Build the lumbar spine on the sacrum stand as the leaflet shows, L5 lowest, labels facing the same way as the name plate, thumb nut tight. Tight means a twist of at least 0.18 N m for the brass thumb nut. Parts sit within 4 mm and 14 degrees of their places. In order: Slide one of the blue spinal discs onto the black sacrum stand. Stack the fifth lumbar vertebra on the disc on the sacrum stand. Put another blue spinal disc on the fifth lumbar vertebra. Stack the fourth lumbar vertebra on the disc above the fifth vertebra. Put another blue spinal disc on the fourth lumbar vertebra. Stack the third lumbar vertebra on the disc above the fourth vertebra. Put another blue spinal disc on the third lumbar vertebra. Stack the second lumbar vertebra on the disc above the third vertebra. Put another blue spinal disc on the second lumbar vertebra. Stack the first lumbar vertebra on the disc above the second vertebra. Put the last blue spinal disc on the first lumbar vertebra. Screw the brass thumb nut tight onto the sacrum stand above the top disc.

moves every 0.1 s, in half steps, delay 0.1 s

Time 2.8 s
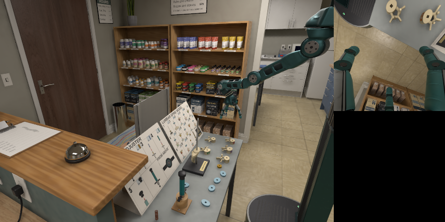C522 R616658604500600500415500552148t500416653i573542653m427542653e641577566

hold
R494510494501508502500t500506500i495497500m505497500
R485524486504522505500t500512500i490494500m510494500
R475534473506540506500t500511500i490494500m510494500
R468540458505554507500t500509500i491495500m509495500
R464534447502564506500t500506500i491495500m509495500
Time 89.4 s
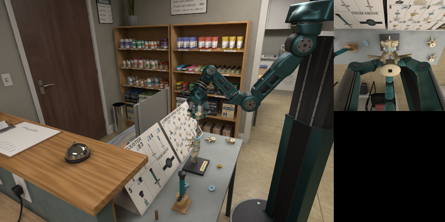C522 R537613500500600500585500553035t500474652i525514652m480512652e605594497

Ri487497496m512494495
Ri487497496m512494495
Ri487497496m512494495
R500502500i487497496m512494495
R500508500i487497496m512494495
R502516499i487497496m512494495
R502520499i487497496m512494495
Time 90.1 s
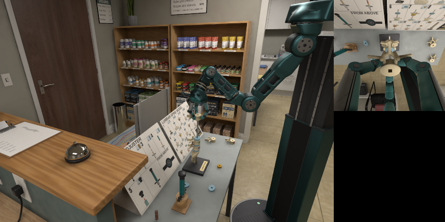C522 R537615500500600500585500553035t500474652i525514652m480512652e605595497

R500524500i487497496m512494495
R500536500i487497496m512494495
R500550500i487497496m512494495
R500556500i487497496m512494495
R500556500i487497496m512494495
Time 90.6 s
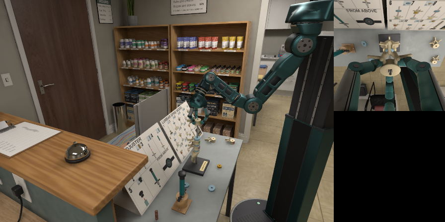C522 R537623500500600500585500553035t500474652i525514652m480512652e609597496

R500552500i487497496m512494495
R500546500i487497496m512494495
R500538500i487498496m513494495
R502530499i487498496
R502518499i487498496
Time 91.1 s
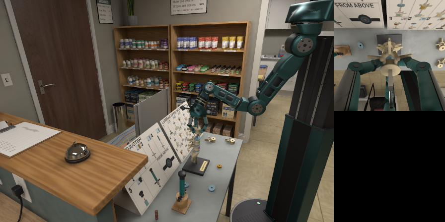C522 R537636500500600500585500553035t500475652i525514652m480512652e613599495

Ri487498495
Ri487498496
Ri487498496m513493494
Rt500505499i490498497m510495496
Rt500502500i497499499m503498499
Rt500499500i501500500m499500500
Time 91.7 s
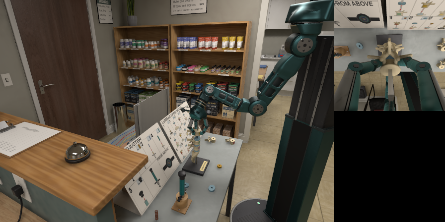C522 R537638500500600500585500553035t500474652i525514652m480512652e614600495

Rm499501500
Rt500498500i501501500m499501500
R500500500t500498500i502501500m498501500
Rt500498500i502501500
Rm498501500
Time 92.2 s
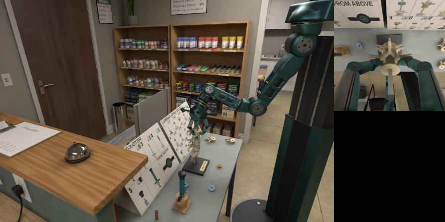C522 R537638500500600500585500553040t500472652i527516652m478513653e614600495

Rt500498500m496502500
Ri499499500
R500496500
R500472500
R500442500
